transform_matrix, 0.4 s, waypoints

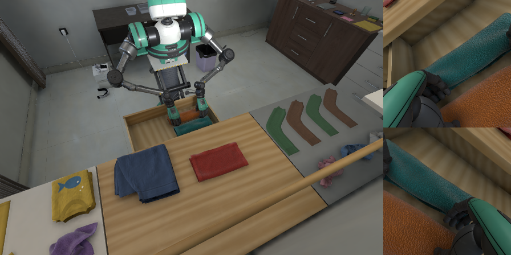R 441 -111 706, -16 9 -98, 99 1 -16, 47, tips 15 14 124, 21 76 125, 4 76 125, -12 76 122, -28 78 109. L 445 63 706, -16 -10 -98, -99 -1 16, 47, tips 15 -14 124, 21 -76 125, 4 -76 125, -13 -76 122, -28 -77 110. Base. Camera 1262 -368 1738, -55 25 -80, 41 91 1
right matrix: 0.003 0.987 -0.161 0.441 0.996 0.013 0.094 -0.111 0.094 -0.160 -0.983 0.706; gripper: 0.047; thumb: 0.015 0.014 0.124; index: 0.021 0.076 0.125; middle: 0.004 0.076 0.125; ring: -0.012 0.076 0.122; little: -0.028 0.078 0.109
left matrix: 0.023 -0.987 -0.159 0.445 -0.995 -0.007 -0.096 0.063 0.093 0.160 -0.983 0.706; gripper: 0.047; thumb: 0.015 -0.014 0.124; index: 0.021 -0.076 0.125; middle: 0.004 -0.076 0.125; ring: -0.013 -0.076 0.122; little: -0.028 -0.077 0.110
base: 0.000 0.000 0.000

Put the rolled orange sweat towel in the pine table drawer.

right matrix: 0.003 0.986 -0.166 0.441 0.996 0.012 0.089 -0.111 0.090 -0.166 -0.982 0.714; gripper: 0.044; thumb: 0.014 0.017 0.124; middle: 0.004 0.075 0.125
left matrix: 0.023 -0.987 -0.161 0.445 -0.995 -0.007 -0.097 0.062 0.095 0.162 -0.982 0.713; gripper: 0.045; thumb: 0.014 -0.017 0.125; middle: 0.004 -0.076 0.126; ring: -0.013 -0.075 0.122; little: -0.028 -0.078 0.110
